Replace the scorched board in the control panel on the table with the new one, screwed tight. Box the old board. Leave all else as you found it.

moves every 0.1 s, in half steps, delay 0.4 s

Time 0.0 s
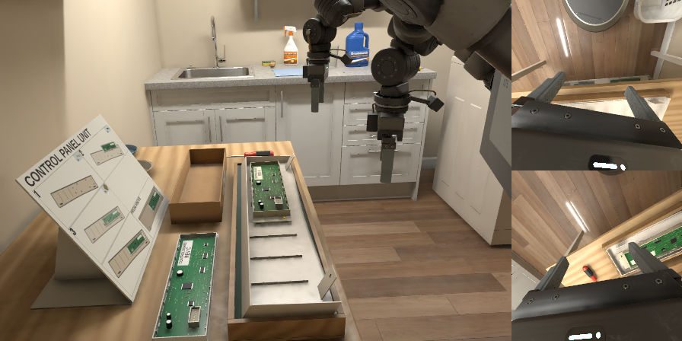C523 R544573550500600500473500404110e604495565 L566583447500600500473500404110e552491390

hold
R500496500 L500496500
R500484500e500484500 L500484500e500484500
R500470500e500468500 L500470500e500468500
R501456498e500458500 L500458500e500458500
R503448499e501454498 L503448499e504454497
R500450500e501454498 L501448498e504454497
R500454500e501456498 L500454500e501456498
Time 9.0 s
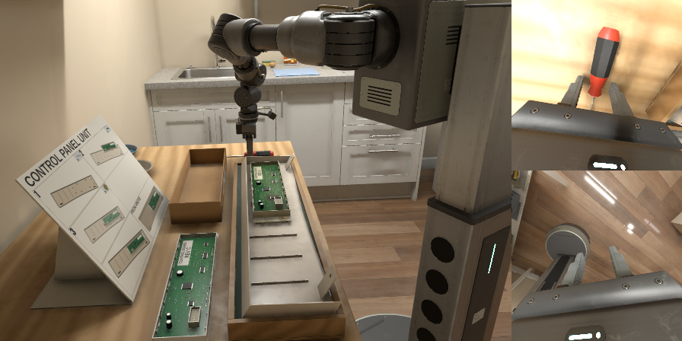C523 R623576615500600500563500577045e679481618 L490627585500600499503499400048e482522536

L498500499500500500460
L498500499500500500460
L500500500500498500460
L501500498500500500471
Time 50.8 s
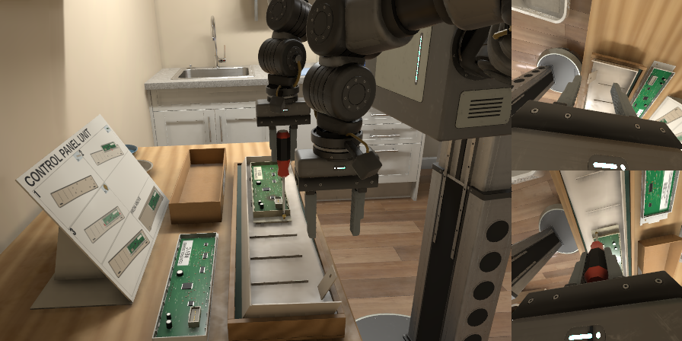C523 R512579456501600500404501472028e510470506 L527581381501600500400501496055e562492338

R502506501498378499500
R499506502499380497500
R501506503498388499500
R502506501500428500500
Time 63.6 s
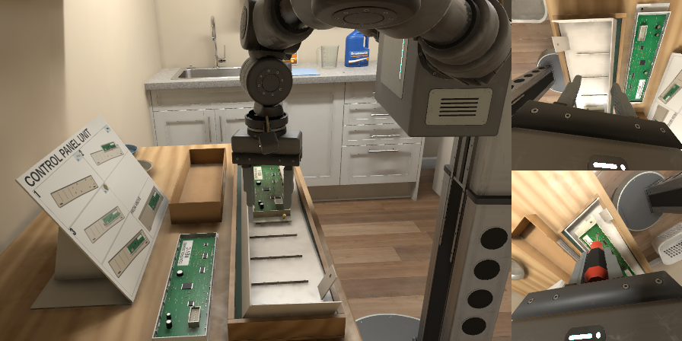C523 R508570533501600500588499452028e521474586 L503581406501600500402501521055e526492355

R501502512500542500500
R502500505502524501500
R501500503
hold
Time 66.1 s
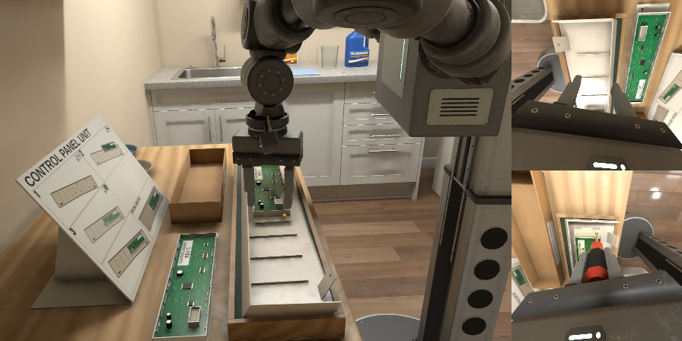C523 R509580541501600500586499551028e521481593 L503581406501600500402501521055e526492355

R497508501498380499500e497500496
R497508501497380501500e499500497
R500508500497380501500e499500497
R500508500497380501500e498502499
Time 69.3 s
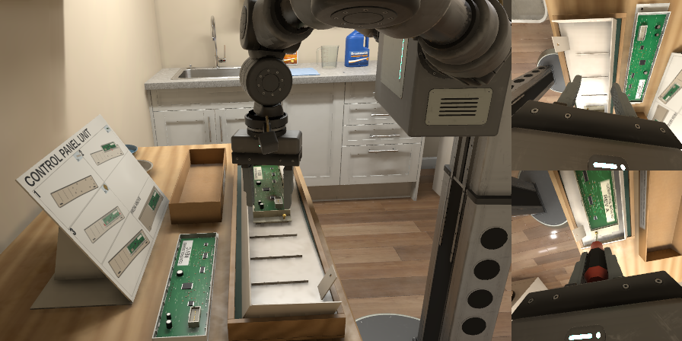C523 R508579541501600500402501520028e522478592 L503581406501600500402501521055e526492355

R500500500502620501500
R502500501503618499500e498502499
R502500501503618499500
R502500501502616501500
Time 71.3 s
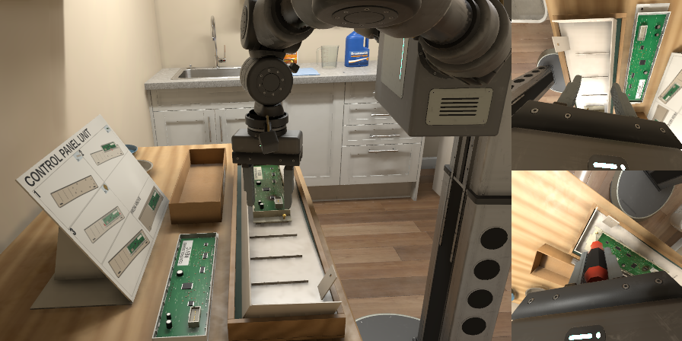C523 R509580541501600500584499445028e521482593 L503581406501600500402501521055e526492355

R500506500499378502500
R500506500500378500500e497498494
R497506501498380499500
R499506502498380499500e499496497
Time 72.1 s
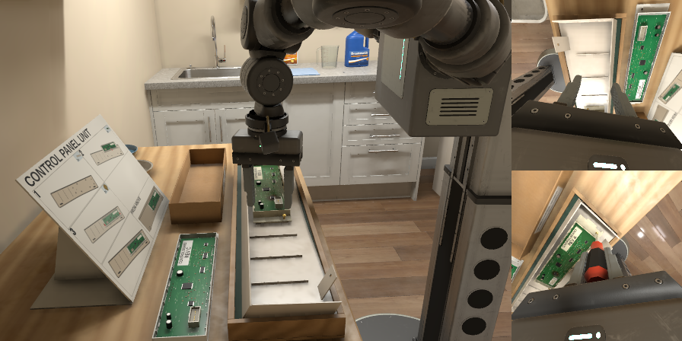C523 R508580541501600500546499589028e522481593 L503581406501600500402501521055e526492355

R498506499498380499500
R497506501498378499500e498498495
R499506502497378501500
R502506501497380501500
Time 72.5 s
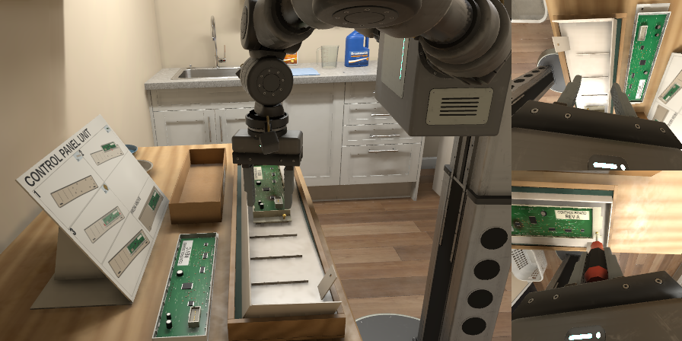C523 R509580540501600500450501587028e522479592 L503581406501600500402501521055e526492355

R500506500497380501500e498496495
R500506500497380501500
R500506500497380501500
R500506500497378501500
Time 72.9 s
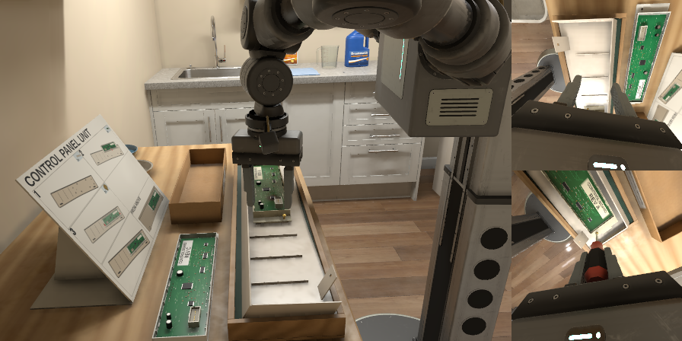C523 R509580540502600500401502514028e522479591 L503581406501600500402501521055e526492355

R499506502498380499500e500498496
R499506502497386501500
R500506500497428501500
hold
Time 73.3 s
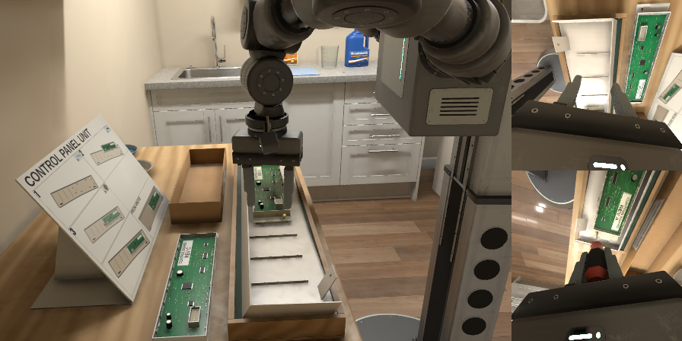C523 R509580540501600500427501432028e522478591 L503581406501600500402501521055e526492355

R500506500500494500500
hold
hold
R500500500
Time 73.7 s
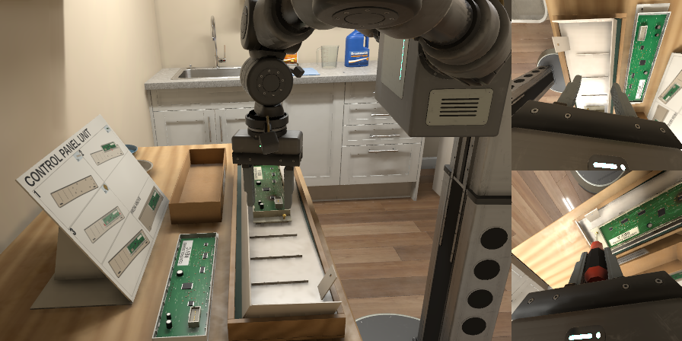C523 R509580541501600500482500402028e522477591 L503581406501600500402501521055e526492355

R500496500500508500500
R498494499500548500500
R498496499500592500500e502496501
R500498500502614501500
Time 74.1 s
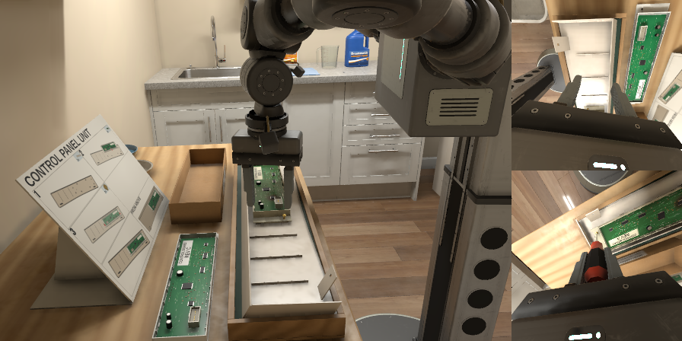C523 R509580541501600500483500401028e522477591 L503581406501600500402501521055e526492355

R500498500502618501500
R500500500500618500500e500504500
R500500500500616500500
R500500500502618501500
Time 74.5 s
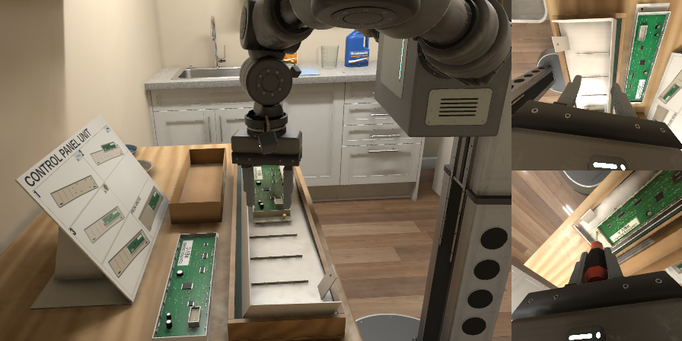C523 R509579541501600500440501420028e523476591 L503581406501600500402501521055e526492355

R499500502503618499500
R499500502500618500500e501504503
R500498500502618501500
R500498500502618501500
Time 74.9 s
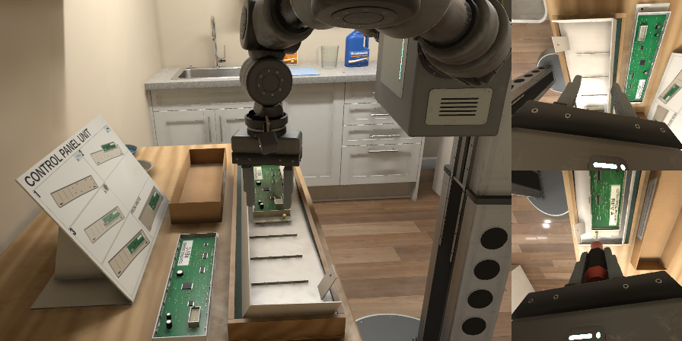C523 R509579540501600500400501497028e522478591 L503581406501600500402501521055e526492355

R500500500502618501500e499502502
R499500502500618500500
R501500503501616498500
R502500501501618498500e500502500
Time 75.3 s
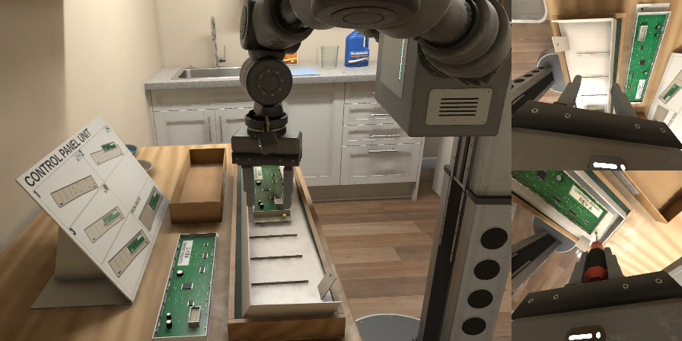C523 R508579541501600500427501569028e522478592 L503581406501600500402501521055e526492355

R502500501502618501500
R500498500502618501500
R503498499503618499500e498502499
R502500501503618499500
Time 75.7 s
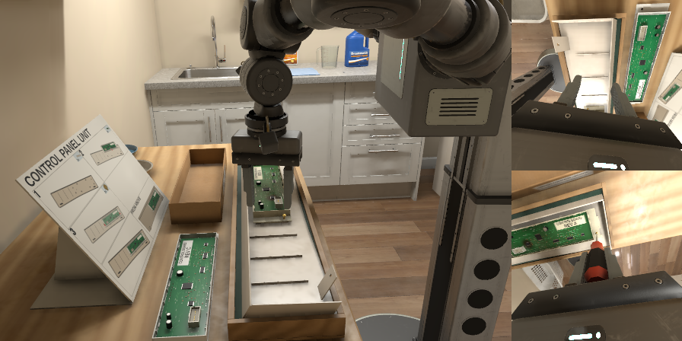C523 R508579541502600500519500598028e522480593 L503581406501600500402501521055e526492355

R500500500502618501500e499502502
R501500498500618500500
R503498499500618500500e501502503
R502500501501618498500
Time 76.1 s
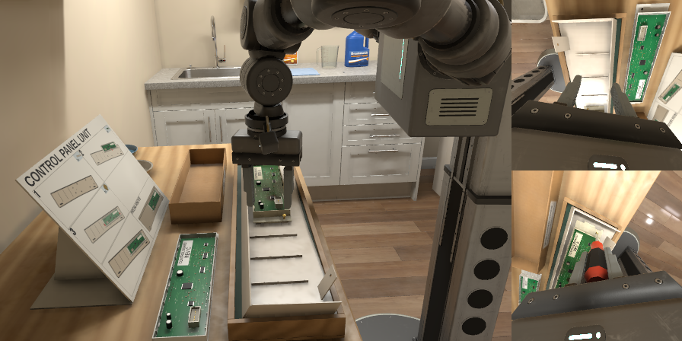C523 R509579541501600500588499547028e522480593 L503581406501600500402501521055e526492355

R500500500501610498500e498502499
R500506500500570500500
R500510500500516500500
R502508501500454500500
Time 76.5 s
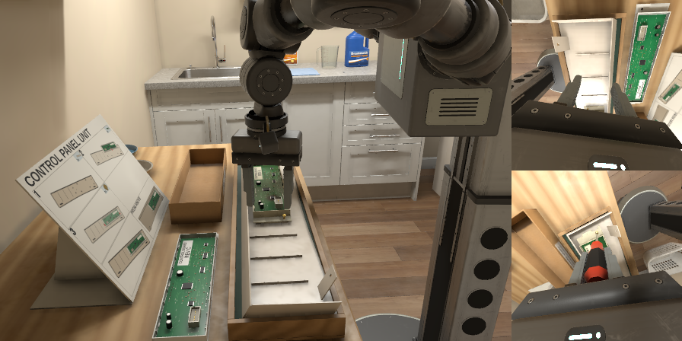C523 R509579541501600500592499460028e522481594 L503581406501600500402501521055e526492355

R502506501500406500500
R499506502498384499500e500498496
R499506502498378499500
R499506502498380499500
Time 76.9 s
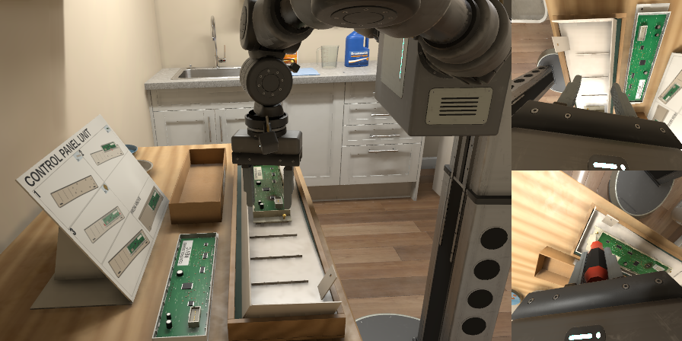C523 R509580541501600500572499431028e521482594 L503581406501600500402501521055e526491355

R499506502500380500500e498498495
R499506502499378502500
R499506502499378502500
R499506502500380500500e497496494
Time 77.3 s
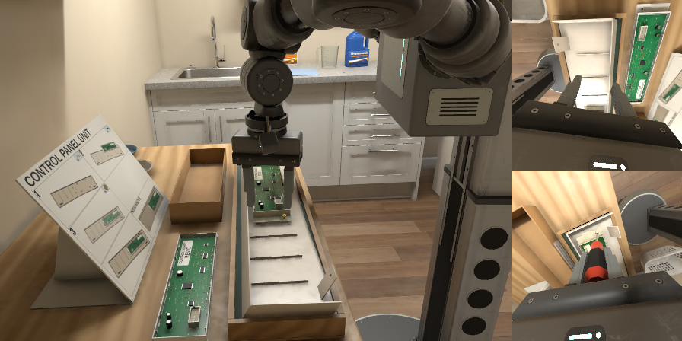C523 R509580541501600500600499509028e522481593 L503581406501600500402501521055e526492355

R499506502500380500500
R499506502499380502500e498496495
R499506502497380501500
R497506501497378501500
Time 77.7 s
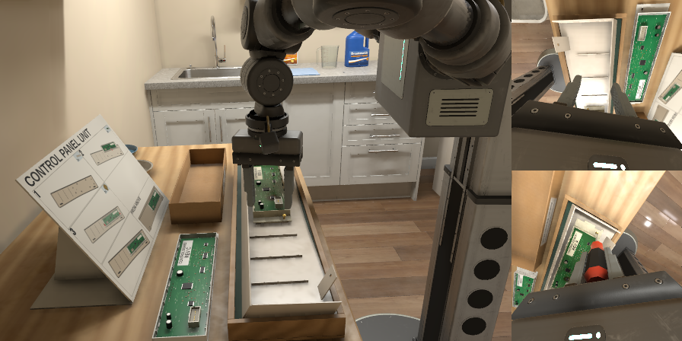C523 R509580541501600500555499583028e522480593 L503581406501600500402501521055e526492355

R497506501499380502500e499496493
R498506499499378502500
R500506500499380502500
R500506500497380501500e499498497
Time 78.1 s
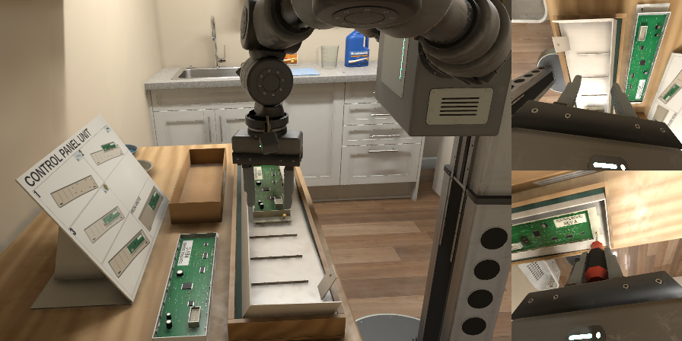C523 R509580541502600500470501595028e522480592 L503581406501600500402501521055e526492355

R499506502497380501500
R500506500497380501500
R500506500497380501500e501500498
R500506500497378501500
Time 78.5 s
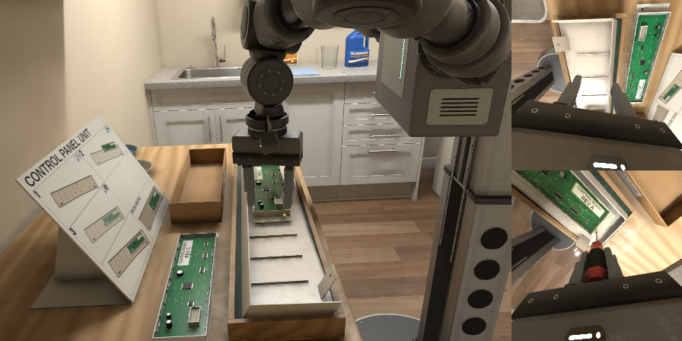C523 R509580540501600500407501536028e522478591 L503581406501600500402501521055e526492355

R500506500497380501500
R500506500498378499500e499498497
R500506500498388499500
R500506500498428499500
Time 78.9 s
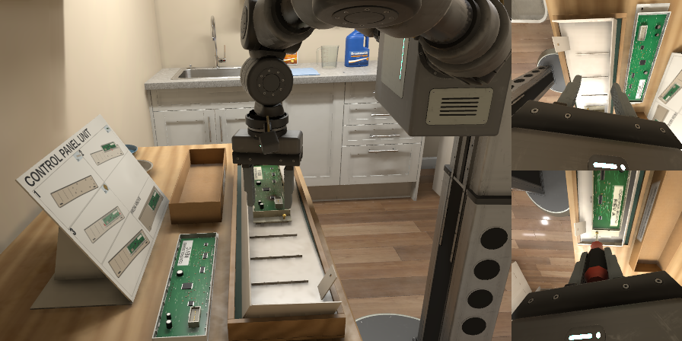C523 R509579541501600500414501450028e522477591 L503581406501600500402501521055e526492355

R500506500498474499500
hold
hold
R500500500
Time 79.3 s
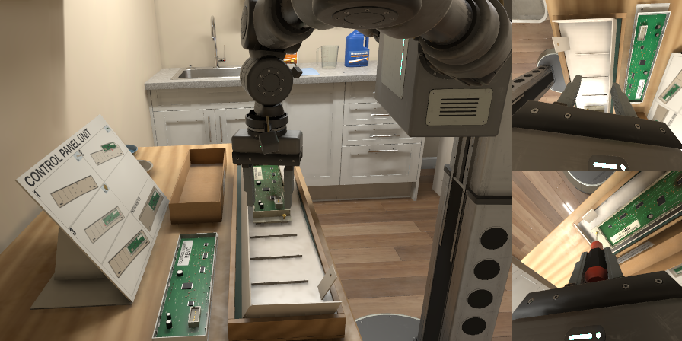C523 R509579540501600501478501402028e522477590 L503581406501600500402501521055e526492355

R500496500500506500500
R500494500500548500500e503494499
R500496500500594500500
R500498500502612501500
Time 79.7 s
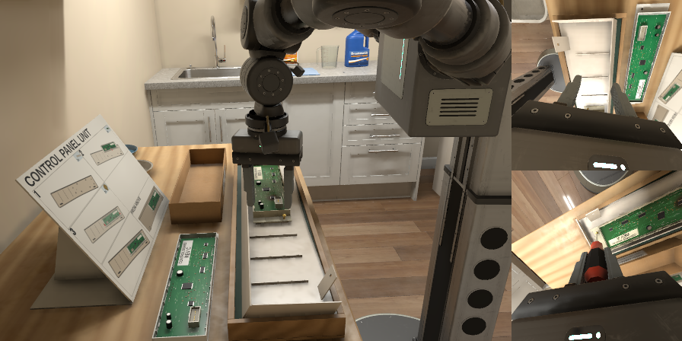C523 R509579541501600500483500401028e523477590 L503581406501600500402501521055e526492355

R500500500502618501500e498502499
R498500499502618501500
R498500499500618500500
R500500500500618500500e501504503
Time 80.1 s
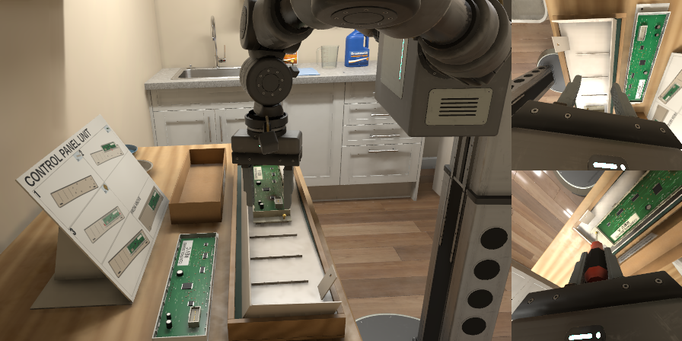C523 R509579541501600500431501427028e523477591 L503581406501600500402501521055e526492355

R502498501502618501500
R500498500502618501500
R500500500500618500500e499504502
R499500502501618498500
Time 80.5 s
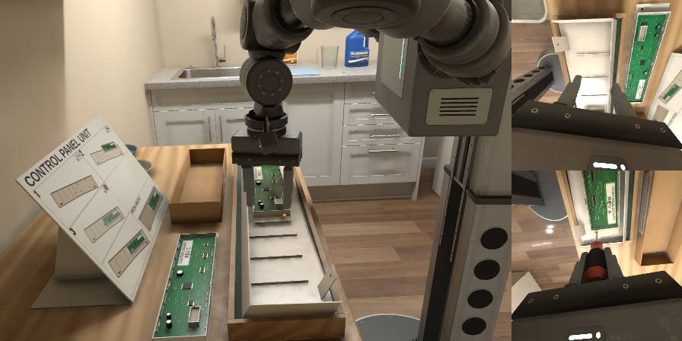C523 R508579540501600500400501497028e522478591 L503581406501600500402501521055e526492355

R499498502503618499500
R499500502502618501500e500502500
R502500501502618501500
R502500501502618501500
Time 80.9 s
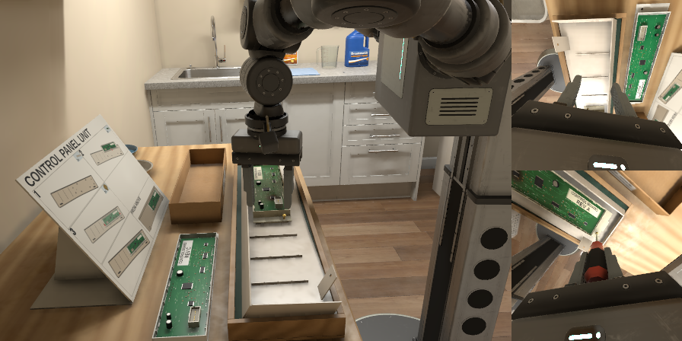C523 R508579541501600500444501583028e522478592 L503581406501600500402501521055e526491355

R502500501503618499500e499502502
R502500501501618498500
R500498500500618500500
R502498501502620501500e501502503
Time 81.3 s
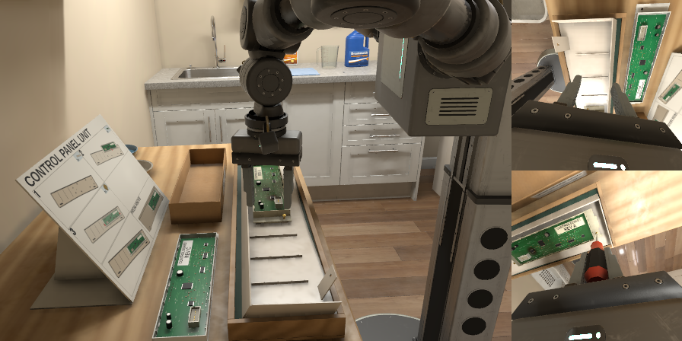C523 R508579541501600500529500596028e522479593 L503581406501600500402501521055e526492355

R502500501503618499500
R501500498503618499500e498500499
R501500498500618500500
R501498498502618501500e500500504
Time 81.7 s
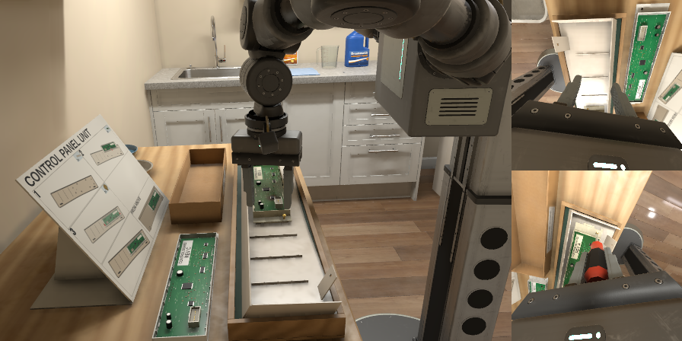C523 R509579541501600500593499537028e522480593 L503581406501600500402501521055e526492355

R502500501502610501500
R502506501500568500500
R500510500498516499500
R500506500500454500500e498498495
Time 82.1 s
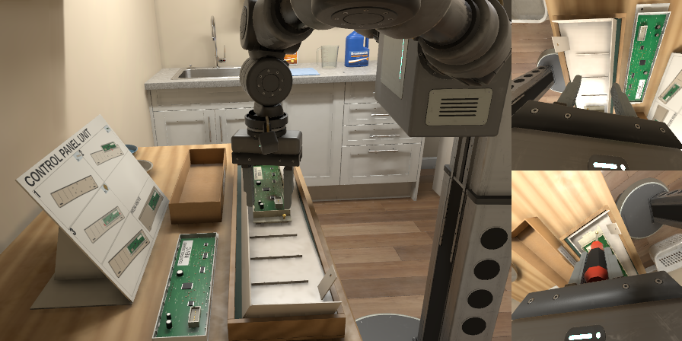C523 R509579541501600500586499450028e522481594 L503581406501600500402501521055e526492355

R500506500500406500500
R500506500498384499500
R499506502498380499500e500498500
R499506502498378499500
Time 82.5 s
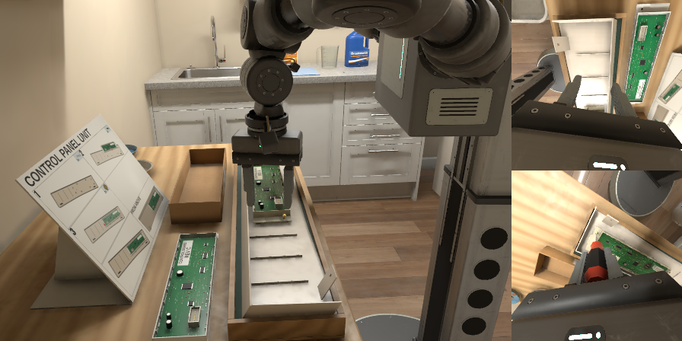C523 R509579541501600500578499437028e522481593 L503581406501600500402501521055e526492355

R499506502498378499500
R499506502498380499500e499498497
R499506502498380499500
R500506500499380502500
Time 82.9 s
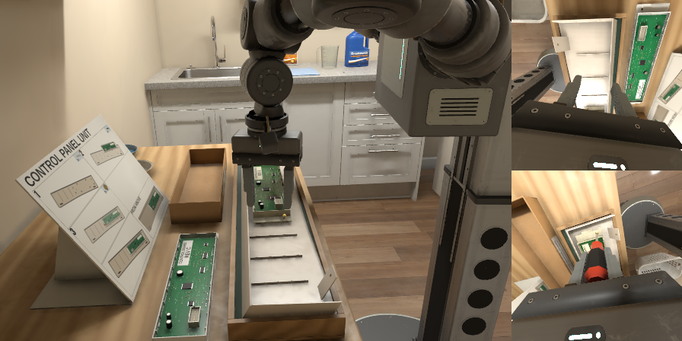C523 R509579541501600500598499520028e522481593 L503581406501600500402501521055e526492355

R500506500499380502500e498496495
R499506502498380499500
R499506502498380499500
R500506500499380502500e500496496
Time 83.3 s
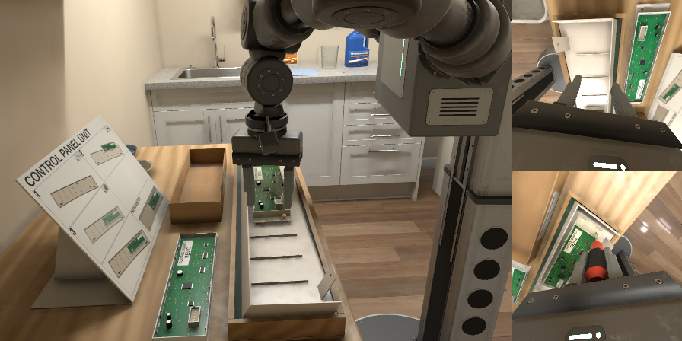C523 R509579541501600500546500589028e522480593 L503581406501600500402501521055e526492355

R500506500499378502500
R499506502497380501500
R499506502497380501500e499498497
R499506502497378501500
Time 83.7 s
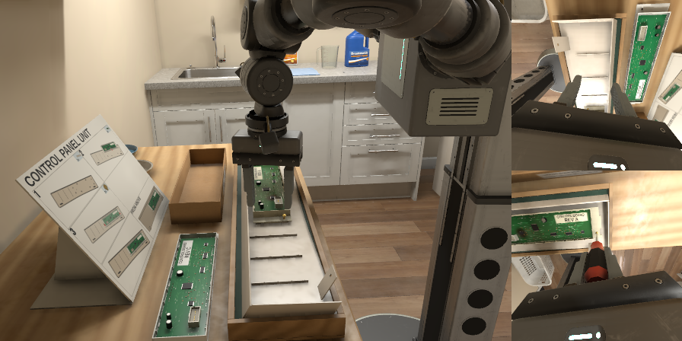C523 R509579540502600500459501591028e522479592 L503581406501600500402501521055e526492355

R500506500497378501500
R498506499499380502500e498498495
R500506500497378501500
R500506500497378501500
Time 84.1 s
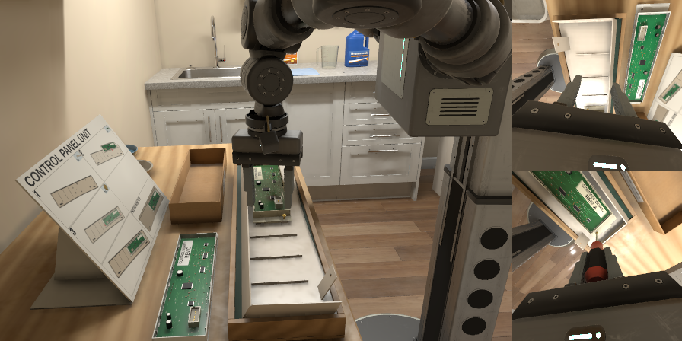C523 R509579540501600500403501525028e522478592 L503581406501600500402501521055e526492355

R500506500497380501500e500498496
R500506500498380499500
R500506500498388499500
R500506500498430499500
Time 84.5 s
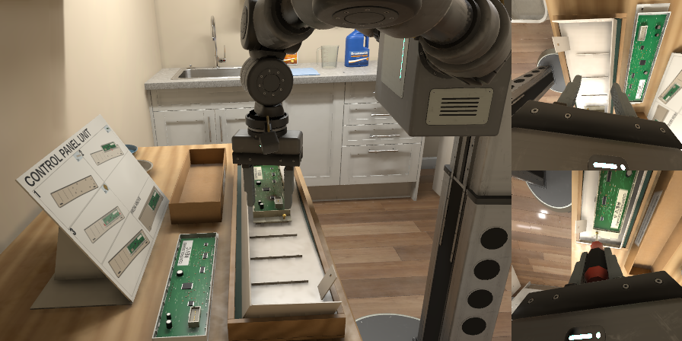C523 R509579540501600500420501440028e522477591 L503581406501600500402501521055e526492355

R500506500498474499500
hold
hold
R500500500
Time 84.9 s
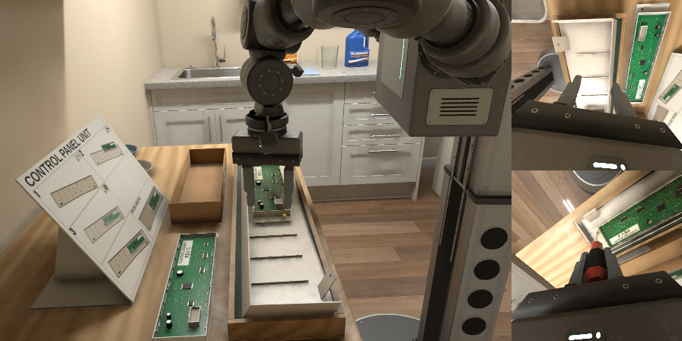C523 R509579540501600501481501402028e522476590 L503581406501600500402501521055e526492355

R500496500500506500500
R500494500500548500500e504492500
R500496500500592500500
R500498500502612501500
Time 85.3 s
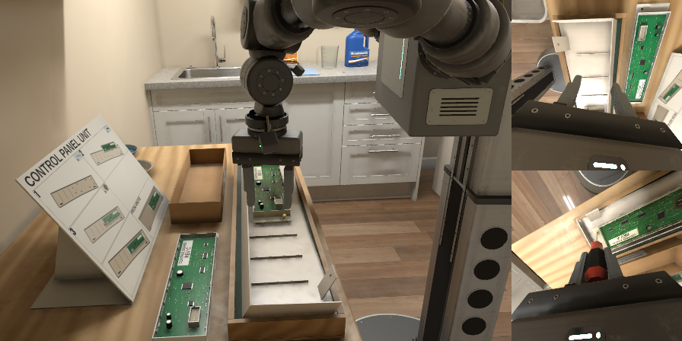C523 R509579540501600500483501402028e522476590 L503581406501600500402501521055e526492355

R500500500502616501500e498502499
R498500499502620501500
R498500499502618501500
R500500500500618500500e501502503
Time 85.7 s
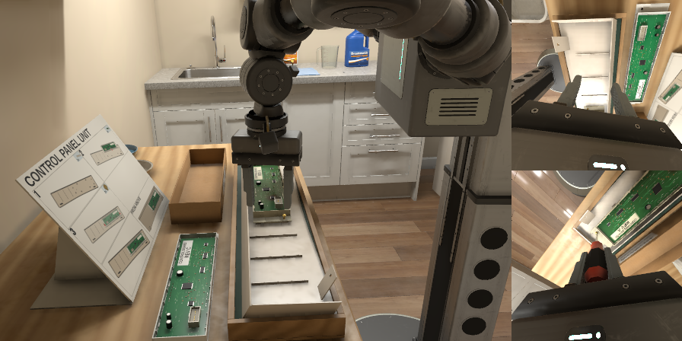C523 R509578540501600500432501427028e523476591 L503581406501600500402501521055e526492355

R500500500500618500500
R499498502502618501500
R501498503502618501500e501504503
R500500500502620501500
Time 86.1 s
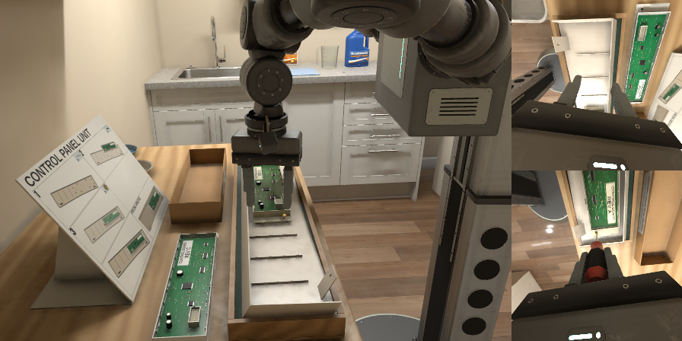C523 R508579540501600500400501497028e522477591 L503581406501600500402501521055e526492355

R500500500501618498500e500502500
R499498502501618498500
R501498503502618501500
R502500501502618501500e499504502
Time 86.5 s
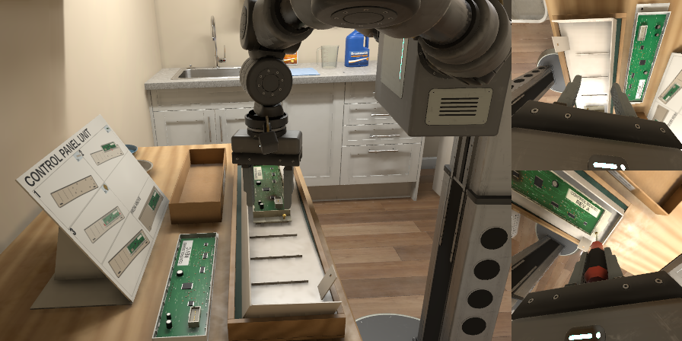C523 R508579541501600500444500583028e522478592 L503581406501600500402501521055e526492355

R502500501502616501500
R502500501503618499500
R503500499501618498500e499502502
R500500500500618500500
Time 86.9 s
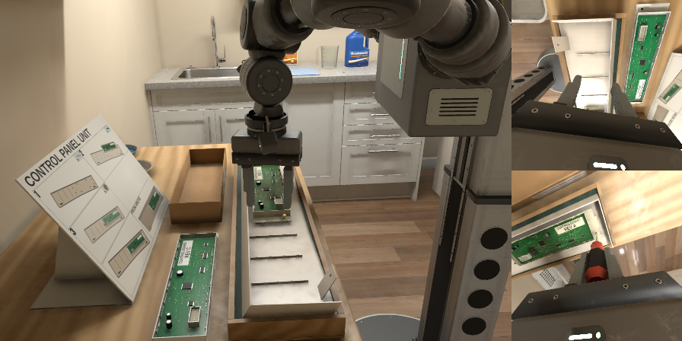C523 R508578541501600500530500595028e522479593 L503581406501600500402501521055e526492355

R500498500502616501500
R503500499503618499500e499502502
R503500499501618498500
R501498498502618501500e500500500
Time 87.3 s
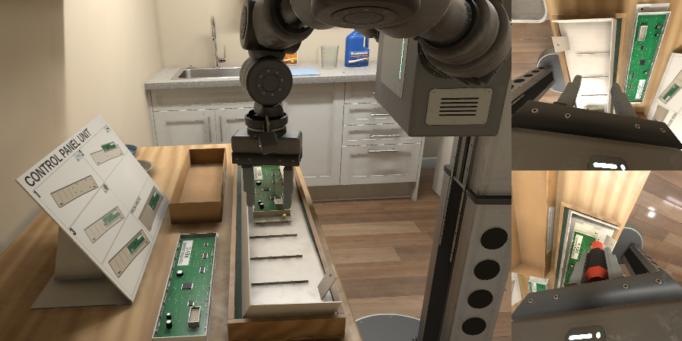C523 R508578541501600500593499536028e522480593 L503581406501600500402501521055e526492355

R500498500502616501500
R500500500500618500500e500502500
R500502500500610500500
R500504500500570500500
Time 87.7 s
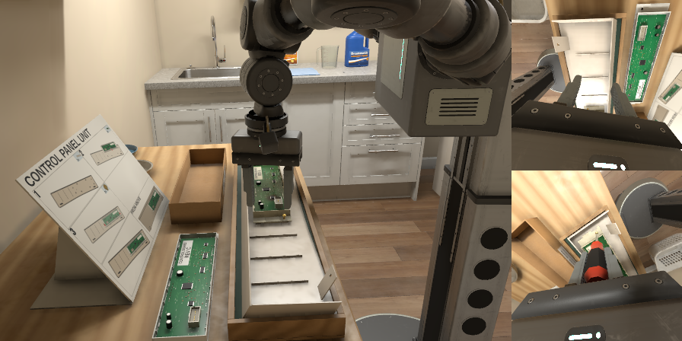C523 R509579541501600500592499460028e522481594 L503581406501600500402501521055e526492355

R503508499500516500500
R502508501500454500500
R502506501500404500500e499498497
R499506502498384499500
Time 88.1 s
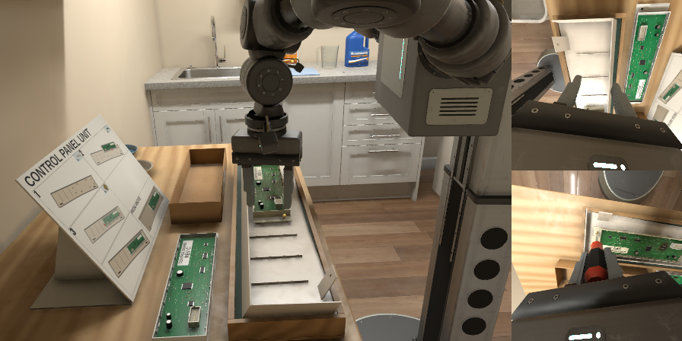C523 R509579541501600500533499406028e522481594 L503581406501600500402501521055e526492355

R499506502498380499500
R499506502500380500500e498498495
R501506503500380500500
R499506502500380500500e498496495
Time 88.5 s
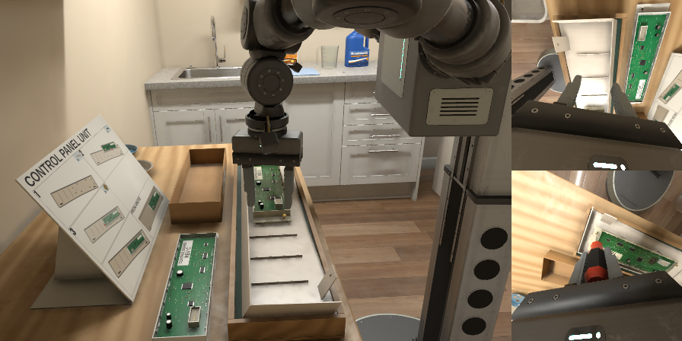C523 R509579541501600500577499436028e522481594 L503581406501600500402501521055e526492355

R499506502500378500500
R498506504500380500500
R498506504499378502500e499496497
R499506502499378502500
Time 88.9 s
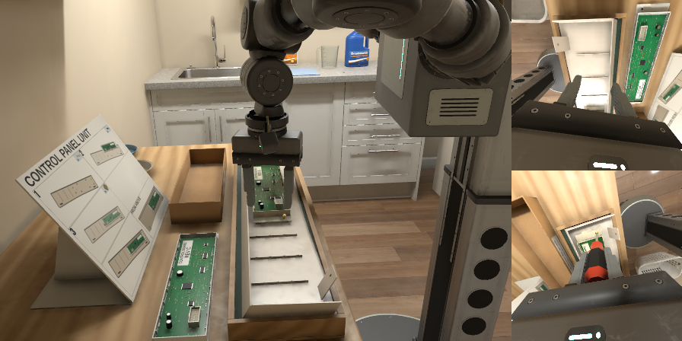C523 R509579541501600500598499520028e522480593 L503581406501600500402501521055e526492355

R497506501499380502500
R498506499498380499500e498498495
R500506500498380499500
R500506500497380501500
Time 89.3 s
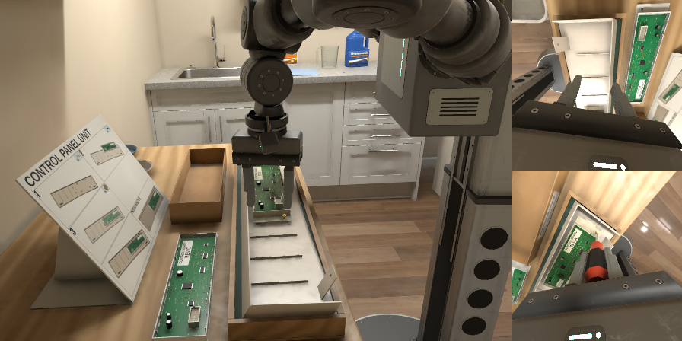C523 R509579541501600500546500589028e522479593 L503581406501600500402501521055e526492355

R500506500497378501500e500498496
R500506500497378501500
R500506500497380501500
R500506500497378501500e500498496
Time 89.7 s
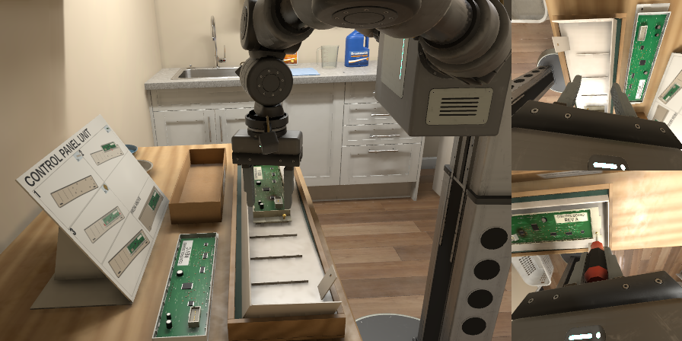C523 R508579540501600500470500595028e522479592 L503581406501600500402501521055e526492355

R500506500498380499500
R500506500497380501500
R500506500497380501500
R500506500497378501500e499498497
